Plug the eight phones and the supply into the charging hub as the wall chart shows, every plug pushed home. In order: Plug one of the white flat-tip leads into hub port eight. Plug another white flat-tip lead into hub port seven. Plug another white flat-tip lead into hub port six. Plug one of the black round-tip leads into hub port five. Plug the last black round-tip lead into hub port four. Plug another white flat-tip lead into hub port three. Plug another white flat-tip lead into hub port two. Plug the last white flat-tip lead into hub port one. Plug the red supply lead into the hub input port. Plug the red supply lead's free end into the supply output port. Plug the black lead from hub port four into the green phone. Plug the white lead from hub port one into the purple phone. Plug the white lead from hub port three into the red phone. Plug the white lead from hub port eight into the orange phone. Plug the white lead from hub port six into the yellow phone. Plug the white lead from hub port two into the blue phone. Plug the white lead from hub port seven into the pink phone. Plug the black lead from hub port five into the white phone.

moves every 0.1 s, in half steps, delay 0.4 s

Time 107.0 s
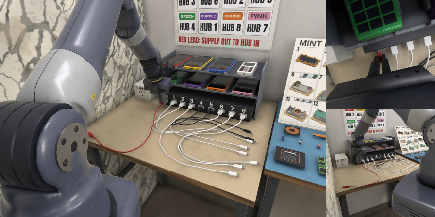C529 R492613463515595526587500452010e471501386

R501498503
R497498496
R498498495
hold
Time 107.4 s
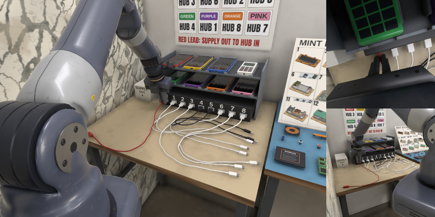C529 R492613464515596526587500451010e471502387

hold
R498498495500500500515
R498498495500500500509
R499496497
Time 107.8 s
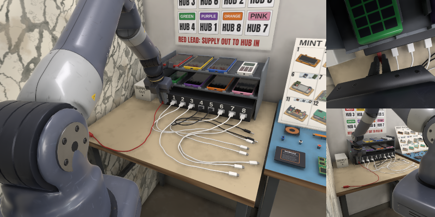C529 R492613464515595527587500451010e471501386

hold
R497486494500498500500
R492468485500496500500
R483452473500488500500
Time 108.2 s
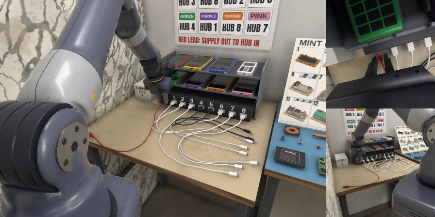C529 R492613464515595527587500451019e471500386

R471446460499476502500
R459456454499466502504
R447472450500464500500
R436488449500464500500
